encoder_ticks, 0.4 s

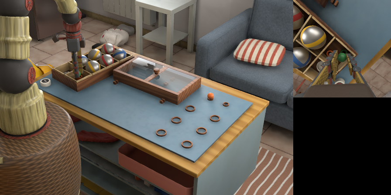R joints -25 19 37 90 0 34 78, 531 236 87, 0 0 -100, -80 -60 0, 27. Torso joints 291. Base. Camera -671 -1022 1045, 68 49 -54, 58 -81 0
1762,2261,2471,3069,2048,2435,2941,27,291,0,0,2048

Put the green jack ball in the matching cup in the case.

1761,2283,2482,3061,2047,2412,2942,37,291,0,0,2048
